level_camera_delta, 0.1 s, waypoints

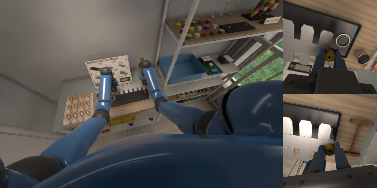R 35 718 530, 0 100 0, 83 0 56, 25. L -247 719 462, 0 100 0, -95 0 -32, 25. Base. Head -14 60. Camera 904, 0 87 50, 100 0 0

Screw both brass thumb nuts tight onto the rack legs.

R499499500500500501510 L500500500500500500510 B500500500 E499499
